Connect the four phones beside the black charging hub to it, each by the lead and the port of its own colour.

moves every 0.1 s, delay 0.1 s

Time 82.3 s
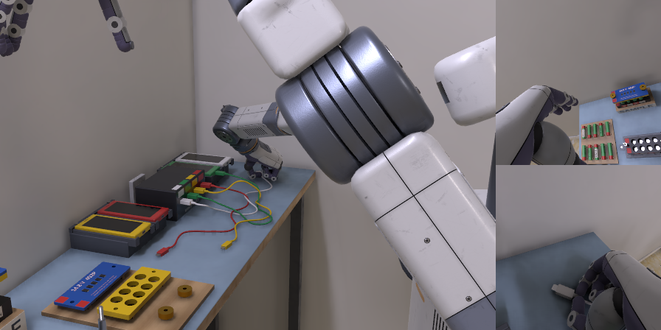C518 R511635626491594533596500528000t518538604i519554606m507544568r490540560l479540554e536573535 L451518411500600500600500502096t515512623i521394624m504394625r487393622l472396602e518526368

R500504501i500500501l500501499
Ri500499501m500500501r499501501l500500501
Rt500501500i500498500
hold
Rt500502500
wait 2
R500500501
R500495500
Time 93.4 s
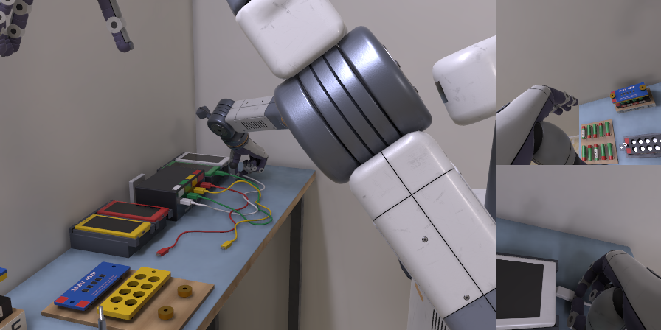C518 R499632623486598514569500572000t517537606i519552607m506543568r490541560l479540554e539569535 L451518411500600500600500502096t515512623i521394624m504394625r487393622l472396602e518526368

R504488499500482500500
R502486500500482500500
R501487500500485500500
R501492500500491500500
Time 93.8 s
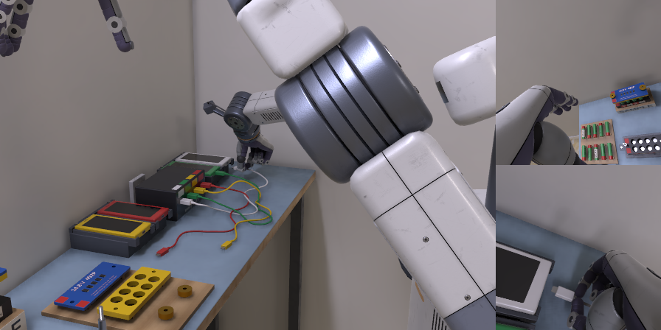C518 R500627622483598510550500587000t518537606i519552607m506544566r490542559l478540554e551562536 L451518411500600500600500502096t515512623i521394624m504394625r487393622l472396602e518526368

hold
hold
hold
R497499501500499501500
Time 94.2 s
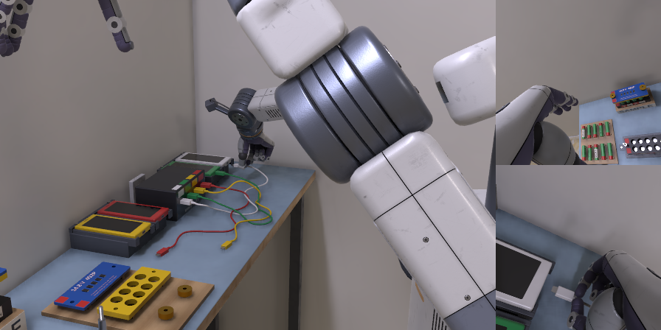C518 R500626622483598509545500589000t518537606i519552607m506544566r490542559l478540554e554561536 L451518411500600500600500502096t515512623i521394624m504394625r487393622l472396602e518526369

R495497501500498502500
R494498502
R495499502
R495500502
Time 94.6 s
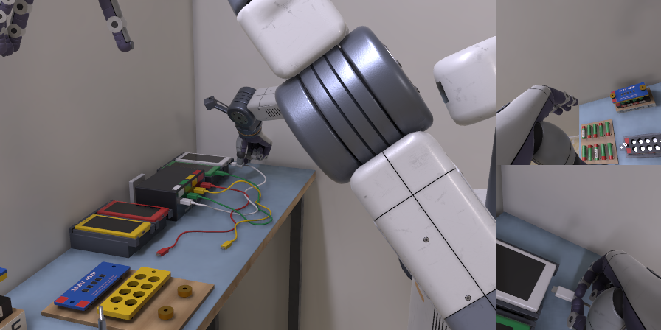C518 R498625623481598509544501590000t518537606i519552607m506544566r490542559l478540554e554562536 L451518411500600500600500502096t515512623i521394624m504394625r487393622l472396602e518526368

R495500501
R494500501
R495500500
R496500500t501504499r500500499
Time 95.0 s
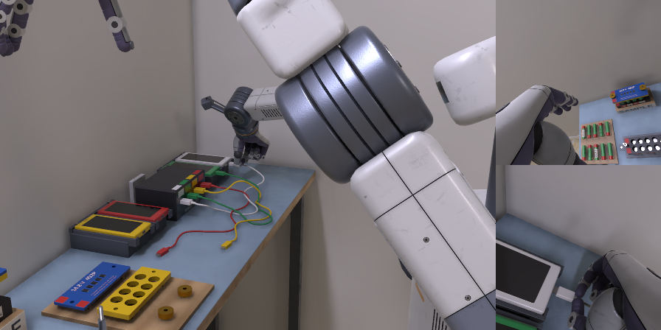C518 R497625623481598509544501590000t517537606i519552607m506544566r490542559l478540554e552563537 L451518411500600500600500502096t515512623i521394624m504394625r487393622l472396602e518526368

Rt501504498i501496498m500500499l500501499
Rt501505498i501495498m500500498r500501498l500501498
Rt501506497m500500498r500501498
Ri501494497m500500498r500501498
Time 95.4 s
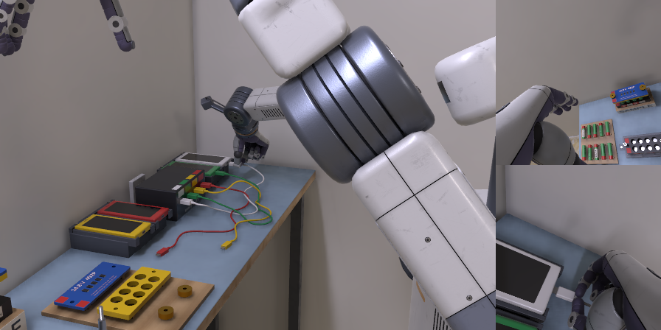C518 R497625623481598509544501590000t517537606i519552608m506544565r490542558l478541552e552564537 L451518411500600500600500502096t515512623i521394624m504394625r487393622l472396602e518526369

R495500501497500502500t501507496i501493496
R494500501491500504500l500501499
R494501501493499503500
R494501500502499500500m500501499
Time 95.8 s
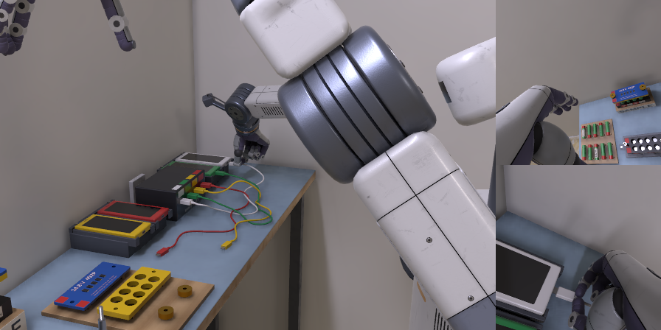C518 R497625623478598502544508589000t517537606i519552608m506544563r490543556l478542551e551565537 L452518411500600500600500502096t515512623i521394624m504394625r487393622l472396602e518526369

R493501499512499496500
R493500498516500495500
R494500499510499497500
R494500500498499501500
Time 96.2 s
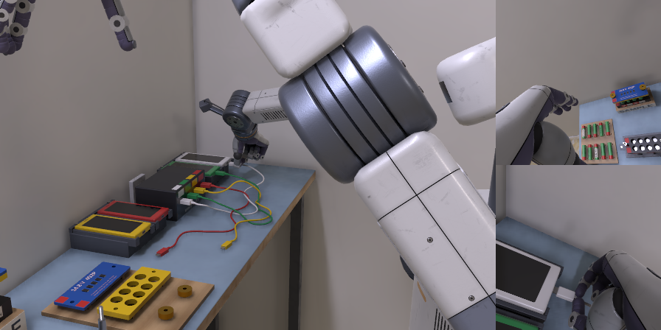C518 R496625623483597516544493590000t517537606i519552608m506545562r490543556l478542551e551562536 L452518411500600500600500502096t515512623i521394624m504394625r487393622l472396602e518526369

R496501502492500503500
R496500501494500503500
hold
hold
